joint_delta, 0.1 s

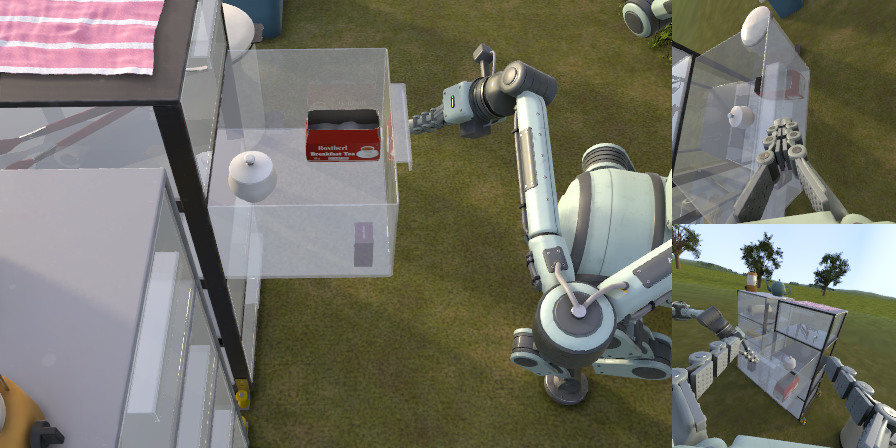R joints 16 36 36 132 -79 79 -12, 457 -240 427, 62 78 -7, 78 -63 -5, 116. L joints 71 45 -72 126 -132 75 13, 565 56 193, 60 -29 -74, -76 -48 -43, 0. Torso joints 80. Camera 486 902 1045, 15 -58 -80, -97 -24 -1

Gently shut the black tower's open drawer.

L504495503450510477459501
